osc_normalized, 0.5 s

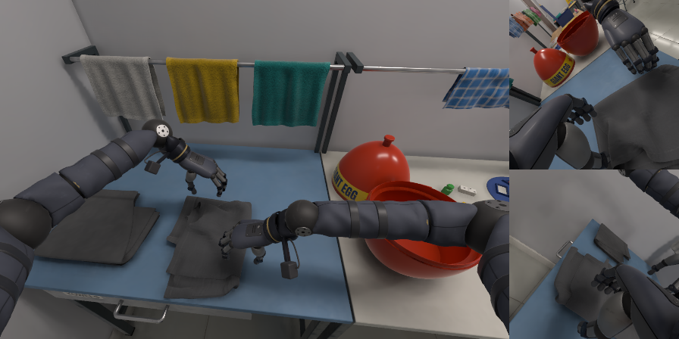R 404 33 866, 2 14 -99, 14 98 14, 62, tips 15 8 125, 21 85 126, 4 86 125, -12 86 122, -28 88 109. L 589 148 916, 0 3 -100, 4 100 3, 62, tips 15 -9 124, 21 -85 125, 4 -86 125, -13 -86 121, -28 -88 109. Base. Head 0 42. Camera 134 0 1418, 74 0 -67, 0 -100 0

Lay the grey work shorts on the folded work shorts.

[-0.036, 0.074, -0.112, 0.000, 0.000, 0.000, -0.28, 0.000, 0.000, 0.000, 0.000, 0.000, 0.000, 0.000, 0.000, 0.000, 0.000, 0.000, 0.000, 0.000, 0.000, 0.000, -0.027, -0.506, -0.315, 0.094, -0.002, -0.063, -0.28, 0.000, 0.000, 0.000, 0.000, 0.000, 0.000, 0.000, 0.000, 0.000, 0.000, 0.000, 0.000, 0.000, 0.000, 0.000, 0.000, 0.000, 0.000, 0.000, 0.000]
